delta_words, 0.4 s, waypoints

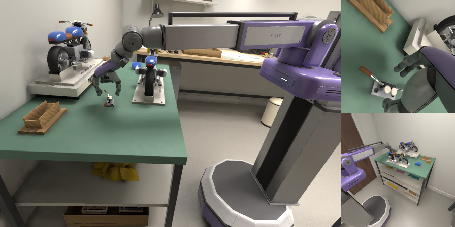R -216 285 648, 8 99 14, -100 8 1, 54, tips 15 13 122, 24 82 123, 6 82 123, -8 31 78, -18 32 70. Base. Camera 1201, 5 48 88, 99 -11 0

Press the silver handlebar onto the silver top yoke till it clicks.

R right 7 up 4 near 5 tipnear 1 cw 20 tipleft 3 open 1t500499500i500500500m500500500r500500499l500500501 B500500500
